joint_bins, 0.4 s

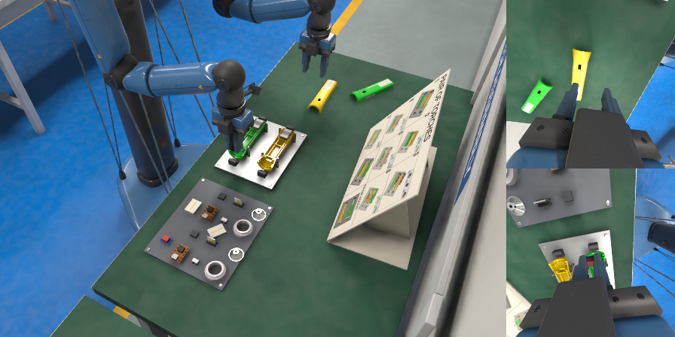R joints -11 0 110 0 -109 96, 425 -152 82, 1 -1 -100, -100 -8 -1, 15. L joints 1 5 108 0 -113 -86, 455 223 101, 0 0 -100, -100 -9 0, 46. Torso joints 717. Base. Camera 943 -802 940, -38 54 -75, 83 56 -2

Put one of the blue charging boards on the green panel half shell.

89 132 122 128 130 167 27 128 128 128 128 128 128 124 128 128 128 128
